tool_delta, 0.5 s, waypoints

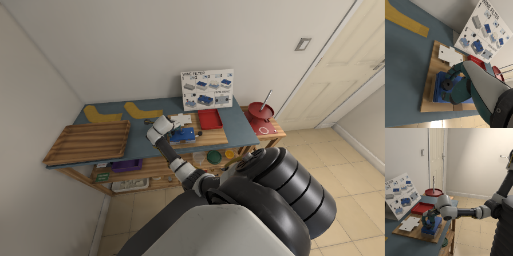R -129 648 507, -1 100 -1, 23 1 97, 38, tips 15 20 124, 24 73 126, 6 73 125, -10 40 66, -21 39 60. Base. Head -41 50. Camera 1539, 0 76 64, 100 0 0

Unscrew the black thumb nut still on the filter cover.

R501501499498499572499t500501500i500501499m500500500r500500499l500500500 B500500500
